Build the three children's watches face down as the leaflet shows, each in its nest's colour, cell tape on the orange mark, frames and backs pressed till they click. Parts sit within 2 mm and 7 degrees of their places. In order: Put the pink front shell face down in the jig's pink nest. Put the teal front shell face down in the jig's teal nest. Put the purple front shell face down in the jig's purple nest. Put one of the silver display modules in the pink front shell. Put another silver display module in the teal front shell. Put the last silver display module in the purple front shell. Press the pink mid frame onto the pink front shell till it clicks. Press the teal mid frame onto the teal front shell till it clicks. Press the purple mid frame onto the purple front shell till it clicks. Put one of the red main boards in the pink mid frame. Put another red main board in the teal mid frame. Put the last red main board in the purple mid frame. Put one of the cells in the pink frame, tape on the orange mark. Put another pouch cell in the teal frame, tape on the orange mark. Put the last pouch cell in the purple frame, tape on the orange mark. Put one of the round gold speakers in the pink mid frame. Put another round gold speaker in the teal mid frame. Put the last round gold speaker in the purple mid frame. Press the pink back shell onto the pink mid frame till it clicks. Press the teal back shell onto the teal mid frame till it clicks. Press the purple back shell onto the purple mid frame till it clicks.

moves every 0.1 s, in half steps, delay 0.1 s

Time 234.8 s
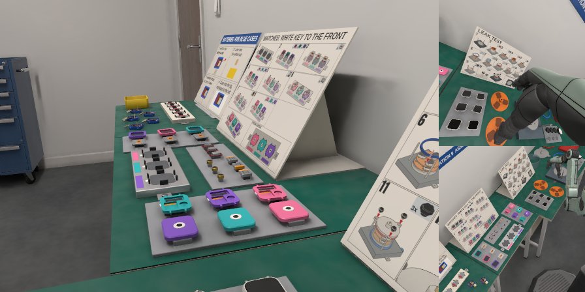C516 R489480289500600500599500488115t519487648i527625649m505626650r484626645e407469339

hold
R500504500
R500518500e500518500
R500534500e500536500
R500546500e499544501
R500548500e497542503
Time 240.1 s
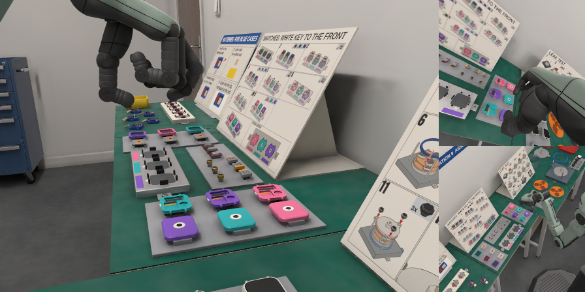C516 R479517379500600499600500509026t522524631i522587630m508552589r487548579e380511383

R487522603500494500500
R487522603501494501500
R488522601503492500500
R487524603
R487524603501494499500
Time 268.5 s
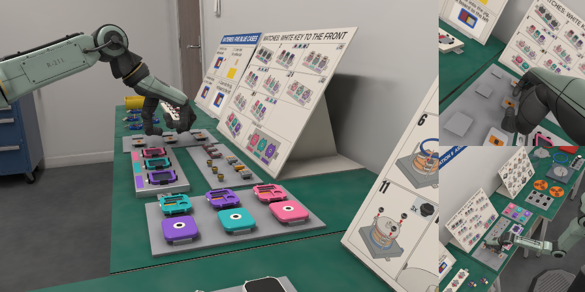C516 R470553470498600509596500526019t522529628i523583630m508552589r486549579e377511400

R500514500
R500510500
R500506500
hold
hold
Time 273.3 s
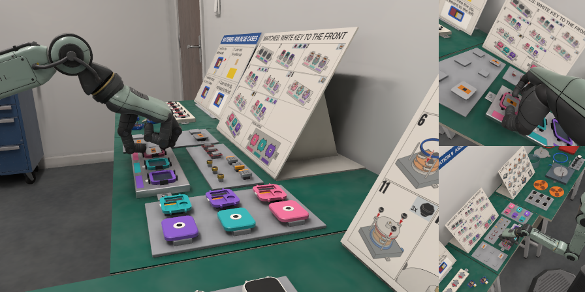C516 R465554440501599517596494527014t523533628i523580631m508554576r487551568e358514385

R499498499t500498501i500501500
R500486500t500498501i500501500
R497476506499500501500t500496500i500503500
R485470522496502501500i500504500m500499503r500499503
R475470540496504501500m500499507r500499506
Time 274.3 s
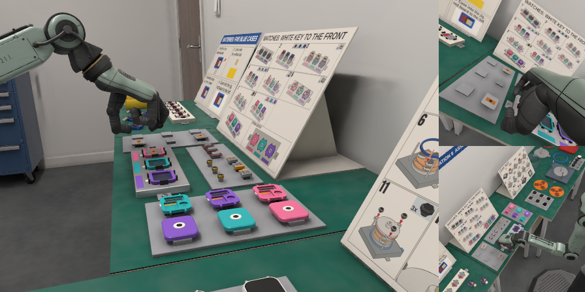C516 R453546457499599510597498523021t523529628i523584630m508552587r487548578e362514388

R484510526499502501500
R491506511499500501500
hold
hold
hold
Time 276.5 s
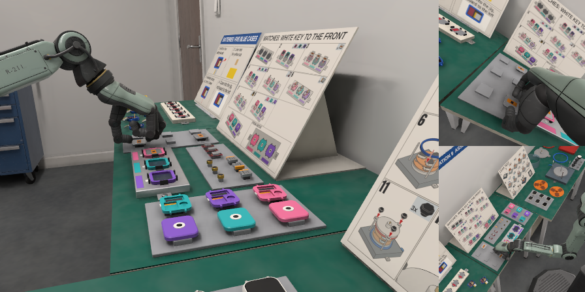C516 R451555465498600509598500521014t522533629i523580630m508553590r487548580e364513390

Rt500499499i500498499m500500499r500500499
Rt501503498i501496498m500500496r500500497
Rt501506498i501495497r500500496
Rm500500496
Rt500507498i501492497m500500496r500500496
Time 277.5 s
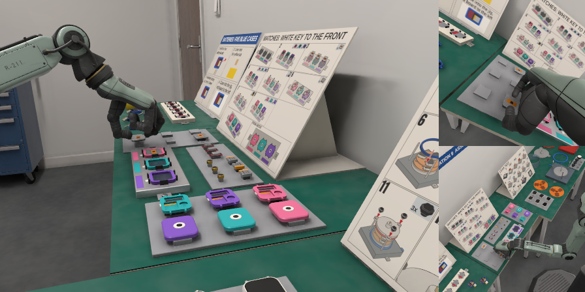C516 R452550463498600509598500521014t523532629i523579630m508553580r487549572e363513389

R534474425506498497500m500501497r500501497
R538484415504498496500
R540492414504498496500
R540500414504498496500r500502499
R540504414504498496500
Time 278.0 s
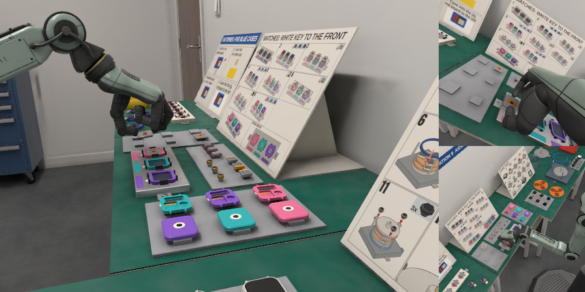C516 R462545442501599515597495524015t522532629i523579630m508554576r487550568e358514385

R537510419504498496500
R532516429504498496500
R523520448503500497500
R512524472503500497500
R505520487
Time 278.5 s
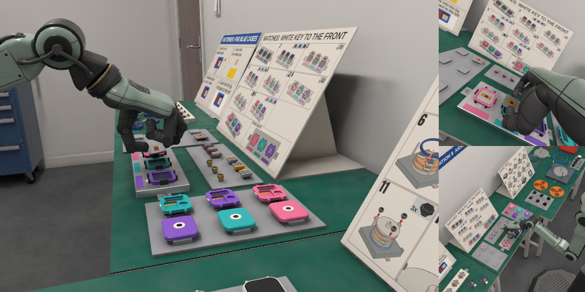C516 R471549423504598520596491525015t522532629i523579630m508554576r487552568e357514386

hold
hold
hold
R499504501500502497500
R497510500503502494500
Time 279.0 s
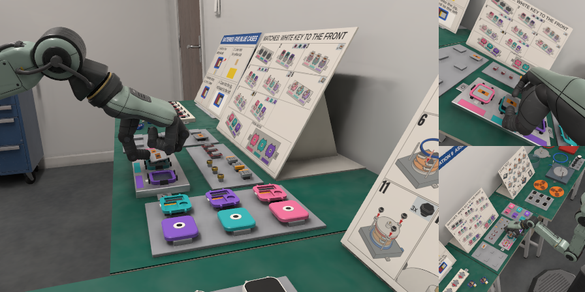C516 R471551422505598520596490525015t522532629i523579630m508554576r487552568e356513385

R497510500
R500506500
R500504497
R499502496
R497502494499500501500
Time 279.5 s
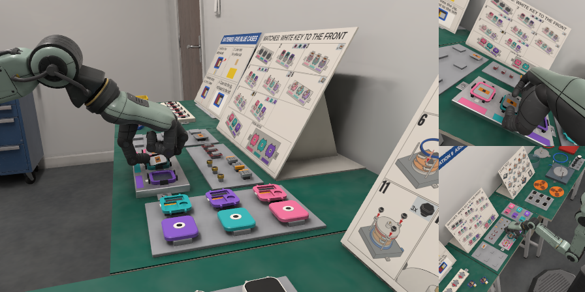C516 R471553422507597521596488524015t522532629i523579630m508554576r487552568e355513385

R497502494494500503500
R499504499490500507500
R500504500488500508500
R500504500491500505500
hold
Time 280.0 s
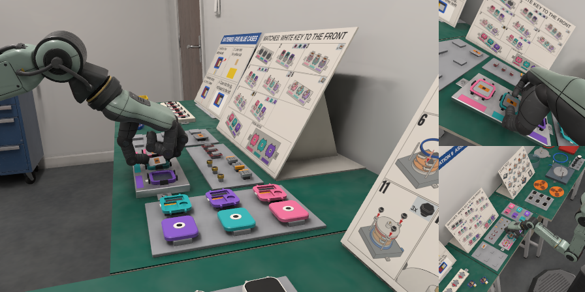C516 R470553421502599515597494525015t523533629i523579631m508554576r487552568e358514386

hold
Rt500505498i501494498
R499504499t500502499i500498499
Rt500499500i500501500
R500498500
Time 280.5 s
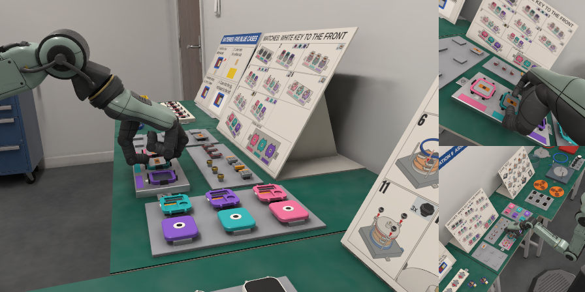C516 R470554421502599514597495525014t523533628i523580631m508554576r487552568e358514386

R501486501t500498501i500501500
R504474510500498500500t500498501i500501500
R512468533t500496500i500504500m500499505r500498505
R522470559499498501500m500500507r500499506
R529478577497498503500m500500507r500499506
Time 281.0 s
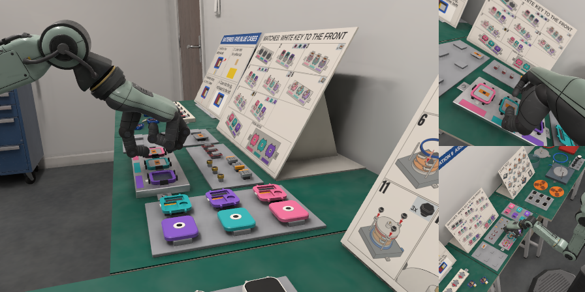C516 R472548426502599513596495526019t523530629i523583631m508553579r487551570e364514387

R534484592496496501500m500500507r500499506
R534490597m500499506r500498505
R532494596499498501500r500498505
R534498594499496501500m500500502
R534502594499496501500
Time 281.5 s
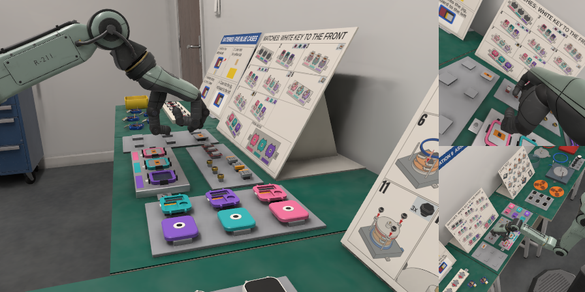C516 R481545452499599510596498529021t523528629i523584631m508552589r487548579e381511397

R530506587499498501500
R526508574499498501500m500500501
R519510553
R512512530500498500500
R505508514
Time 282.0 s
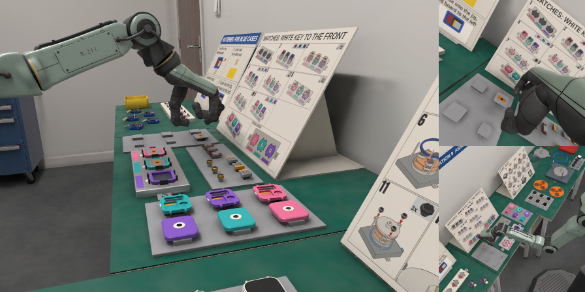C516 R488547472497600508595500531021t523528629i523584631m508553590r487548580e392506407

hold
hold
hold
R501510504
R501520513
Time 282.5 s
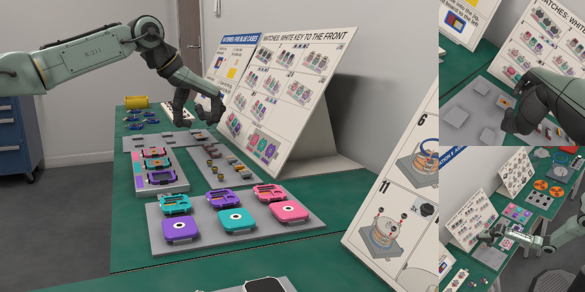C516 R489548473497600508595500531021t523528629i523584631m508553590r487548580e392506408

R502522514
R504520513
R501518507501500499500
R499516501
R499510499
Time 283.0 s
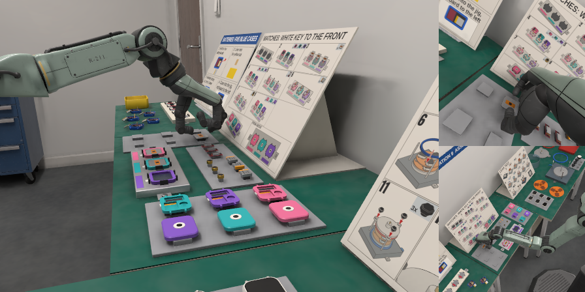C516 R489554476497600508595500531021t523528629i523584631m508553590r487548580e393506408

R500506500
hold
hold
hold
Rt500504500i500496500
Rt499505500i500494500
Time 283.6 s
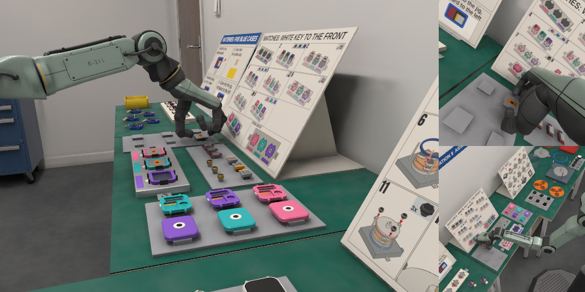C516 R489555476498600509595500531021t523528629i523584631m508553590r487548580e393506408

hold
Rt500503500i501494500
Rt500497499i500499499
Rt501500499i501496498m500500498r500500499
Rt501504498i501495497m500499496r500500496
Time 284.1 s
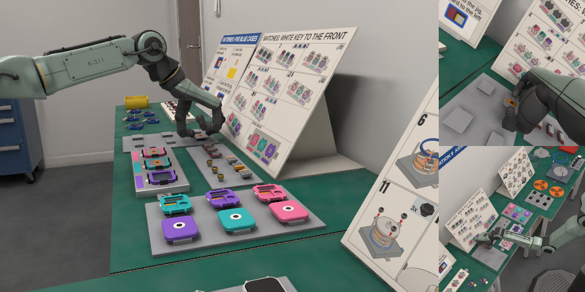C516 R489555476498600509595500531015t522531629i523578631m508553590r487548580e393506408

Rt501506498i501494497
Rm500500496r500500496
Rt499507497i501491497m500500496r500500497
R500492500m500500496r500500497
R500480497m500500496r500500497
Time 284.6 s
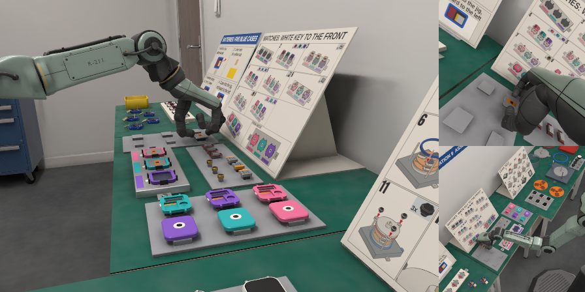C516 R489555476497600509595500531014t523532629i523578631m508552583r487548574e393506408

R496470481501500499500m500500496r500501497
R492464456503500497500
R488466432503502497500m500500497r500501497
R486474412504502499500
R483484403504502499500m500501498r500501498
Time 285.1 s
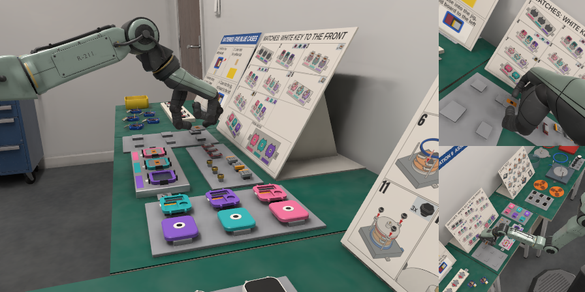C516 R487547464500599511595497530014t522532629i523578631m508552578r487549570e386509401

R483490400
R483494400501502499500m500502499r500502499
R483498400504502499500
R482500399504502499500
R482502399503502497500
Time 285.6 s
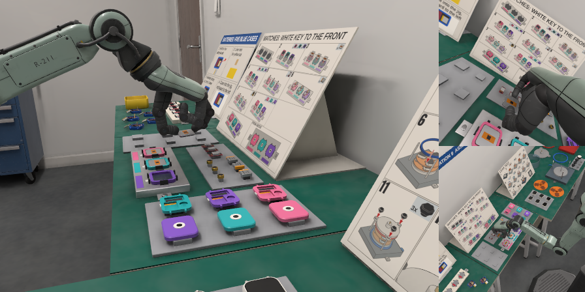C516 R482544437502599515596494529015t522532629i523578631m508554576r487552568e373513390

R483506400501502499500
R483510400503502500500
R485514408503502497500
R486518420503502497500
R489522439501502499500
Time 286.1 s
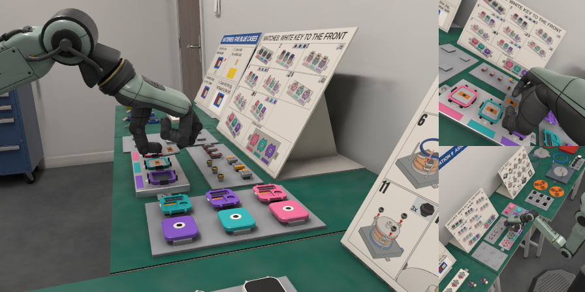C516 R477547410505598519596490527015t522532629i523578631m508554576r487552568e363514386

R494526464500502500500
R498520486500502500500
hold
hold
R500500500
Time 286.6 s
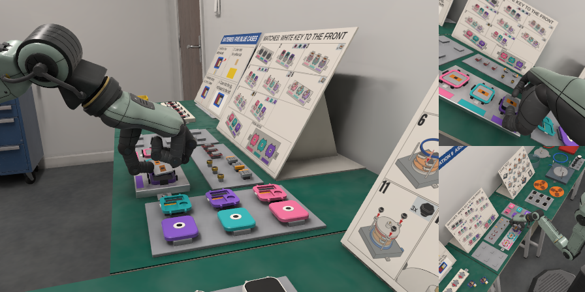C516 R476551404506598520596489526015t522532629i523578631m508554576r487552568e361514386

hold
R500504500501502501500
R499508499506504500500
R500510497506504500500
R499508499
R500504500
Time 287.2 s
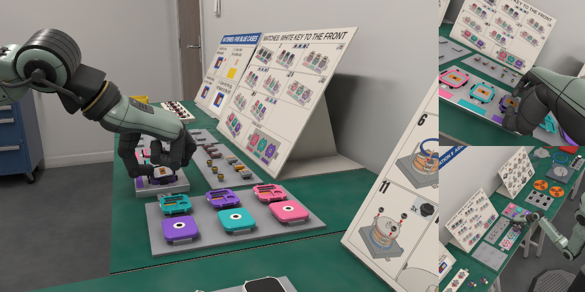C516 R476553403505597522597489523015t522532629i523578631m508554576r487552568e360514386

R497502497
R497500494
R497502494497500500500
R497504497493500504500
R500504500488500508500
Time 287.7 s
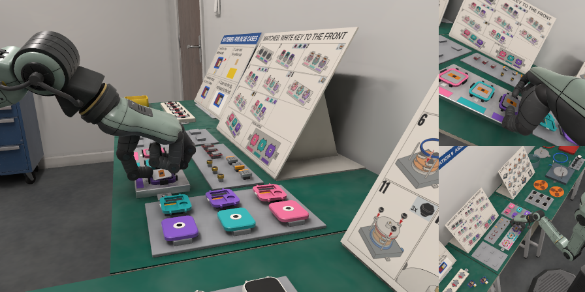C516 R475553403505598521597490523015t522532629i523579631m508554576r487552568e360514386

R500504500488500508500
hold
hold
R500504497t500504498i501493497
Rt500501499i500497499
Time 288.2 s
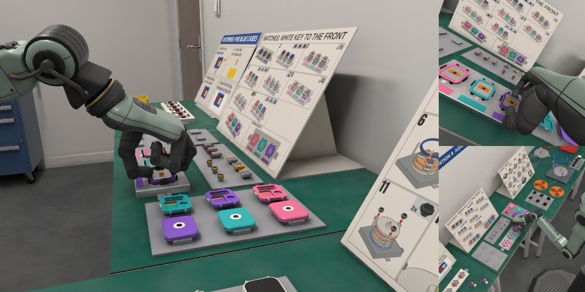C516 R475554403501599515597495524015t522533629i523579631m508554576r487552568e362514386

Rt500499500i500501500
R500500497
R501488499t499498501i500501500
R507476499499500499500i500502500
R527468491497500500500t500497500i500504499m500499503r500499503
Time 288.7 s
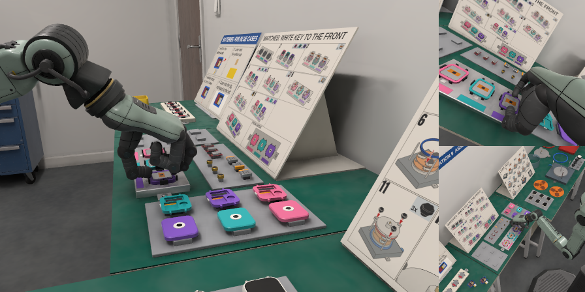C516 R476552402501599515597495524017t522531629i523580632m508554576r487552568e363514386

R550470480496502501500t500497500i499504499m500498508r500499506
R572478471493502501500m500498509r500499506
R582486467493502501500i500501500m500499508r500499506
R587490465493502501500m500500506r500498505
R586494463492502500500r500498505
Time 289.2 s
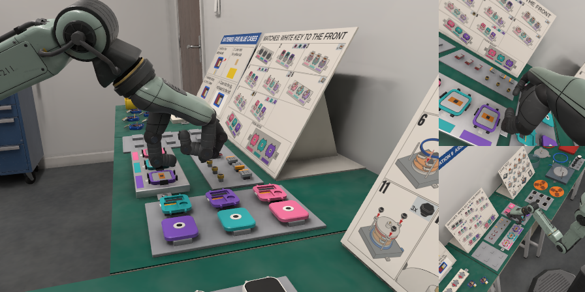C516 R493546395500600510597498522021t522528629i523584631m508552586r487550575e384511384

R587498465492502500500
R586502466492502500500
R577506469493502498500
R565510472493502498500
R543512482493502498500
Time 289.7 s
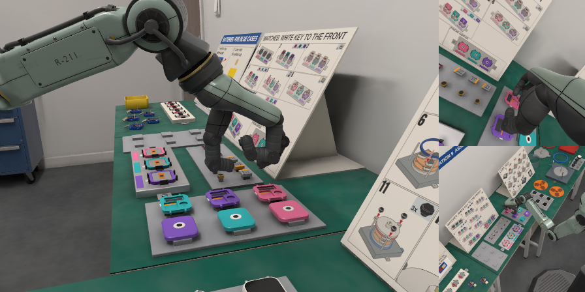C516 R516547385499600503598501521021t522528629i523584631m508552589r487548579e405503381

R526512490
R513508496
hold
R500500500
R499502501499500499500
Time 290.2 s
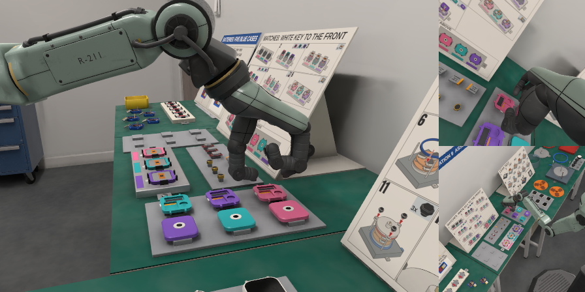C516 R521549383499600500598501520021t522528629i523584631m508552589r487548579e408502381

hold
Rt500499500i499501500
R500508503t500495500i499505500
R501518507
R501522510
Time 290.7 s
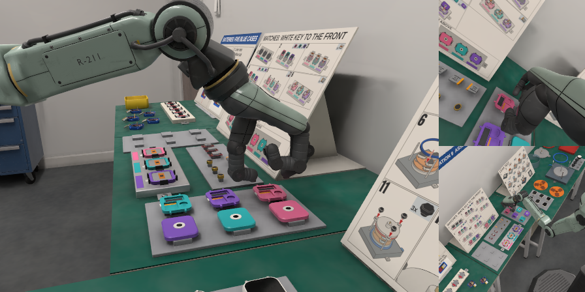C516 R521550384500600500598500521025t522525629i522587631m508552589r487548579e407502381

R501520507
R501516504
R500514503
R500510500
R500506500
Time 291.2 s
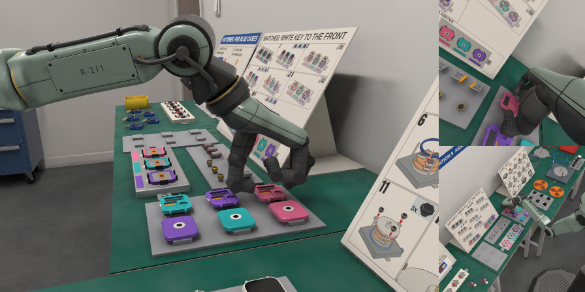C516 R521555385500600500598500521028t522523629i522589631m508552589r487548579e407502382

hold
hold
Rt500501500
Rt500504500i500496500
hold
Rt500505500i500496500
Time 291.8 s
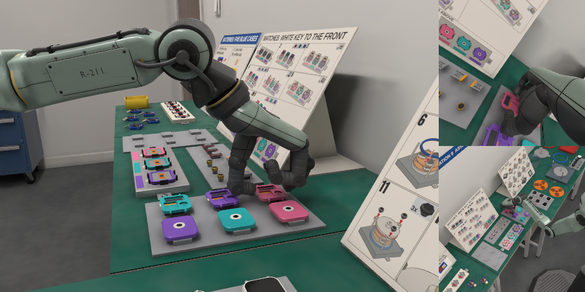C516 R521555385500600500598500521024t522526629i522586631m508552589r487548579e407502382

Rt500504500i501494500
hold
Rt501501499i501497499
Rt501507497i501492496m500500497r500501497
Rt501513495i502487494m500500496r500500496
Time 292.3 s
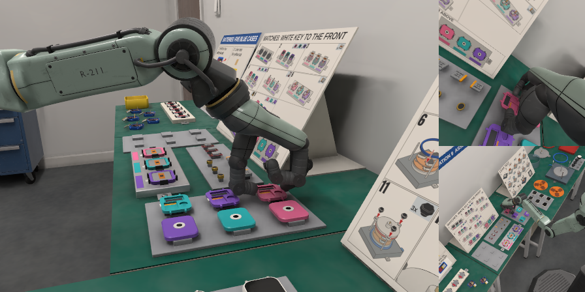C516 R521555385500600500598500521022t522527629i523584631m508552589r487548579e407502382

Rt501515495i502486494
Rt501517495i503485494m500500496r500500497
Rt501517494m500500496r500500497
R500498500m500500496r500500497
R497486503m500500496r500501497
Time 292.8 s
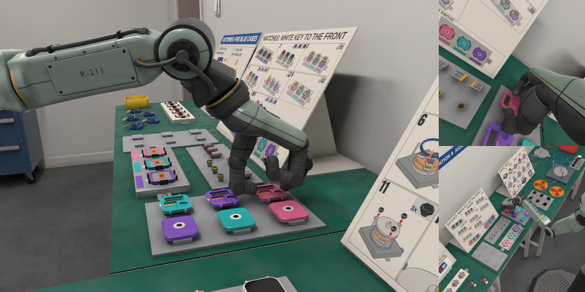C516 R521555385500600500598500521022t522527629i523584631m508552582r487548573e407502382

R493472507m500500496r500501497
R474464525
R453464544500498500500m500501497r500501497
R439470560
R428478570499496501500
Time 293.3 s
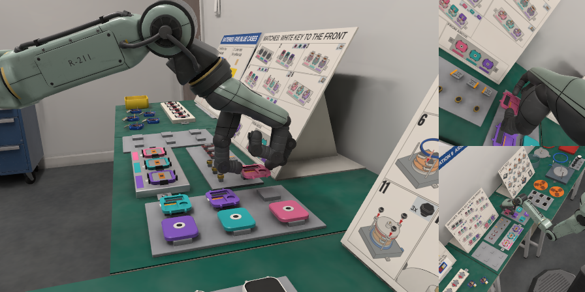C516 R512546394501600500598499521022t522527629i523584631m508553577r487550569e399506385

R424486574m500501499r499502499
R424492574
R424496574501498501500
R424498574501496501500
R423502575
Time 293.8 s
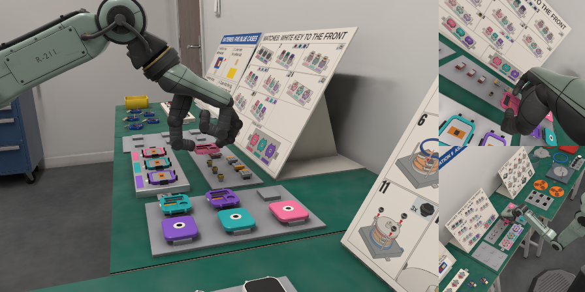C516 R491544415501600499597499524023t522527629i523584631m508554576r486552568e381511390

R424504574501498501500
R424508574501496501500
R425510573
R433514566
R443520556501496501500
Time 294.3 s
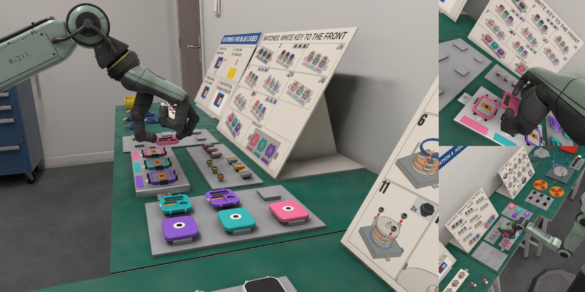C516 R471546435501600499597499525023t522527629i523584631m508554576r486552568e367513389

R462524538
R481526521
R493518507
hold
R500502500
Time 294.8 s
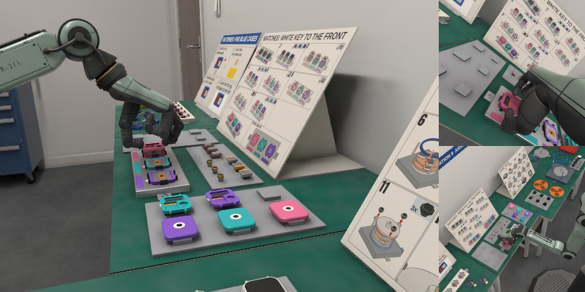C516 R465551440500600500596500527023t522527629i523584631m508554576r486552568e363513388

hold
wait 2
R500504500
R500508500501500499500
R499508499
R499506499
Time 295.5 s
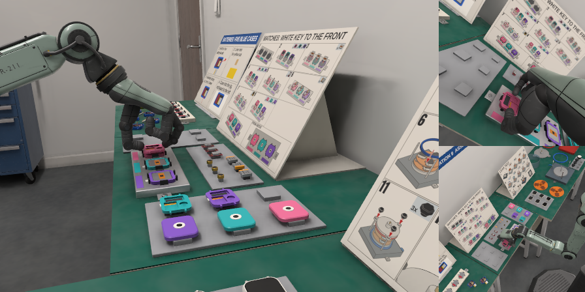C516 R465553440501600501596499527023t522527629i523584631m508554576r486552568e363514387

R500508500
R500512500t502516494
R497518500
R496524498
R496528498
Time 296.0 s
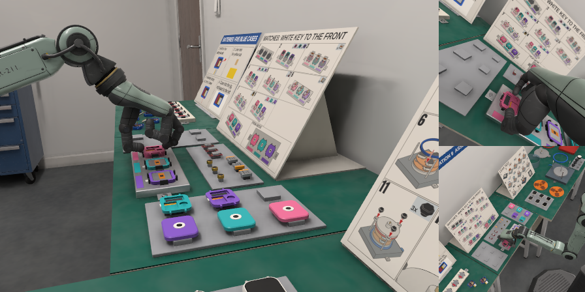C516 R465553440502600501596498527023t522527628i523585630m508554576r486552568e362513387

R496532498
hold
hold
R499514499
R500502500
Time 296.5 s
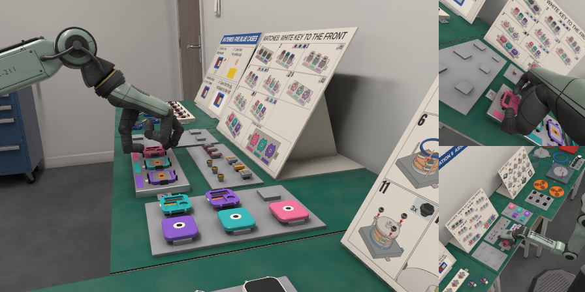C516 R465554440502600501596498527023t523528628i523585630m508554576r486552568e362514387

R500500500
R500500500
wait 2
Rt500508498i501491497
R500500500t500500499i500499500
R500498500t500499500i500501500
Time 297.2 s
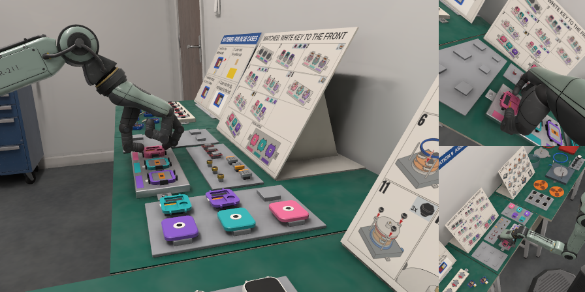C516 R465553440501600501596499527023t523527629i523584631m508554576r486552568e363514387

R500496500
R502484496t500498500i500502500
R503472489t499497500i499504500m500499504r500498503
R511470465t500497500i499504500m500499507r501497507
R519474438500502500500t500498500m500500507r501497508
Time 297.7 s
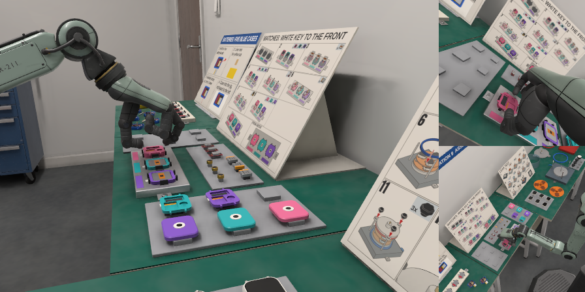C516 R466549438501600501596499527027t522525629i523588631m508553578r486551569e363514387

R525480416m500500507r500498507
R529486405m500500506r500499505
R530490401499500501500t499500500m500499505
R530494401m500499503r500500502
R530498401
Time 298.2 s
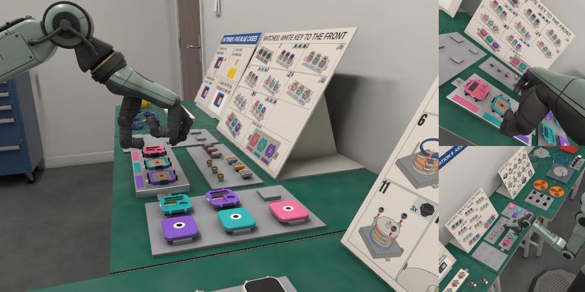C516 R473544414501600501596499526028t522523629i522589631m508553588r487548579e364513387

R530500401
R530502401497502500500
R529506402
R527508412
R524512423
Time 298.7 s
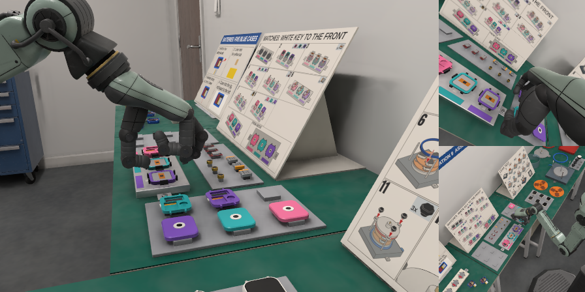C516 R481545386500600500597500526028t522523629i522589631m508552589r486548579e372513384

R517514445
R510516466499502501500
R505510485
hold
hold
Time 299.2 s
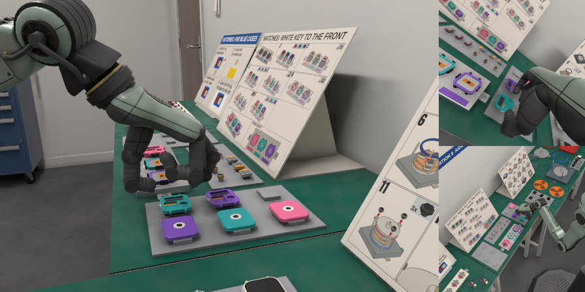C516 R484549375499600500597501525028t522523629i522589631m508552589r486548579e375512382

hold
R498510504
R501518507
R503522509
R501520507
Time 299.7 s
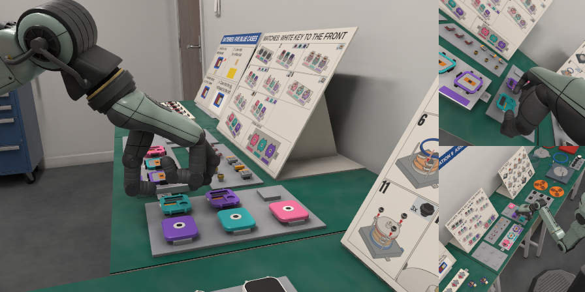C516 R484551376499600500597501525028t522523629i522589631m508552589r486548579e375512383

R500518506
R500514503
R500510500
R500506500
hold
